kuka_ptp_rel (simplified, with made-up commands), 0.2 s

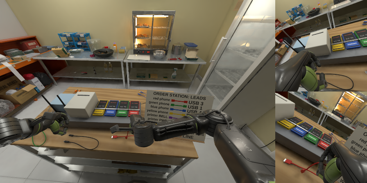R joints 70 16 -93 124 25 -93 105, 382 62 138, 9 22 -97, 99 6 11, 0, tips 18 36 107, 19 50 108, 7 45 63, -10 43 56, -22 42 51. L joints 51 113 -66 142 54 -44 82, 327 374 197, 10 -23 -97, -91 -42 0, 10, tips 18 -30 106, 18 -65 107, 6 -44 74, -10 -40 66, -21 -39 59. Torso joints 469. Base. Head 4 39. Camera 107 8 629, 78 5 -63, 7 -100 0

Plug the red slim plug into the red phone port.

R: PTP_REL {A1 -2.60, A2 0.56, A3 -1.04, A4 -1.46, A5 -0.01, A6 0.24, A7 0.48}
L: PTP_REL {A1 -0.01, A2 -0.03, A3 -0.07, A4 -0.04, A5 -0.07, A6 0.04, A7 0.02}
L: GRIP(10.1)
